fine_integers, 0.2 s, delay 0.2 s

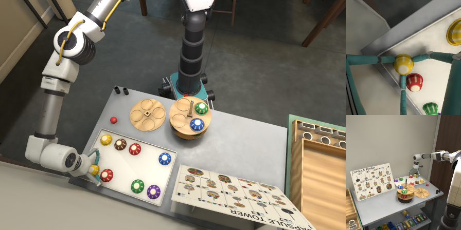R 540 -641 -14, 0 0 -100, 5 100 0, 49, tips 0 -31 169, 27 16 170, -27 16 170. Base. Camera 764 -328 879, -40 10 -91, 27 96 -1
53988,-64088,-1448,-791,-31377,68,4947,0,-3084,16940,2707,1589,16990,-2696,1566,16977,0,0,0

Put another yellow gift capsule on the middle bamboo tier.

53955,-64042,-834,-770,-31358,25,3376,0,-2353,16661,1766,991,16634,-1684,954,16628,-1,2,1
